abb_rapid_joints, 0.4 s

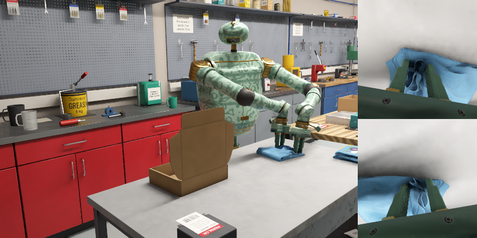R joints 72 -13 -108 79 98 -102 126, 323 97 26, 9 -17 -98, -8 98 -17, 30. L joints 64 31 -87 92 92 -82 -90, 445 102 28, 0 -19 -98, 9 -98 19, 30. Torso joints 385. Base. Camera 1554 -1191 525, -86 47 -19, 48 88 -4
T_ROB_R: MoveAbsJ [71.6,-13.2,-108.2,79.1,97.6,-102.0,126.2], vmax, fine, tool0;
T_ROB_R: g_MoveTo 30.3;
T_ROB_L: MoveAbsJ [64.3,31.1,-86.8,91.9,91.8,-81.6,-90.1], vmax, fine, tool0;
T_ROB_L: g_MoveTo 30.0;
Set_torso [385.0];
Set_base [0.0,0.0,0.0];

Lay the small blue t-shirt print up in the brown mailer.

T_ROB_R: MoveAbsJ [71.2,-14.3,-108.2,77.5,97.6,-102.0,125.7], vmax, fine, tool0;
T_ROB_R: g_MoveTo 35.3;
T_ROB_L: MoveAbsJ [64.0,31.9,-86.7,92.2,91.7,-81.3,-90.7], vmax, fine, tool0;
T_ROB_L: g_MoveTo 35.0;
